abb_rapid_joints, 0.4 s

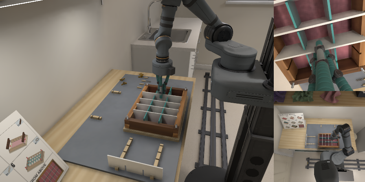R joints 54 -82 37 134 -1 11 -97, 393 3 91, 0 0 -100, 87 50 0, 8. Torso joints 874. Base. Camera 206 933 671, 29 -82 -50, -95 -31 -3
MoveAbsJ [54.2,-82.3,36.7,133.6,-0.9,11.4,-96.7], vmax, fine, tool0;
g_MoveTo 8.3;
Set_torso [874.0];
Set_base [0.0,0.0,0.0];

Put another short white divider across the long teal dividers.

MoveAbsJ [54.6,-82.8,39.2,133.3,0.3,8.7,-96.5], vmax, fine, tool0;
g_MoveTo 26.7;
Set_base [0.1,0.0,0.0];
